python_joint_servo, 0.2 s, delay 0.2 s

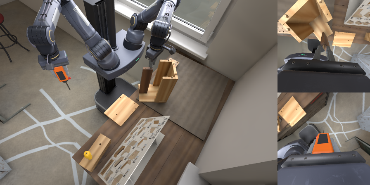R joints 10 -31 -34 101 -32 91 -17, 102 -501 353, 0 0 -100, -50 -86 0, 42. L joints -28 48 42 69 -38 92 70, 396 -123 335, 0 -1 -100, 2 -100 1, 18. Torso joints 589. Base. Camera 653 -681 970, -26 47 -84, 79 60 9
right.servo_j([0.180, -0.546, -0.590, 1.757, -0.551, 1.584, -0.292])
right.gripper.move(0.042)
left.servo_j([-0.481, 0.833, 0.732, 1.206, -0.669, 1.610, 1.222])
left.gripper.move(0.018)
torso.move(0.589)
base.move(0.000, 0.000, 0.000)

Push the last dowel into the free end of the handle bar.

right.servo_j([0.179, -0.546, -0.590, 1.755, -0.551, 1.586, -0.293])
right.gripper.move(0.032)
left.servo_j([-0.447, 0.807, 0.731, 1.262, -0.662, 1.581, 1.217])
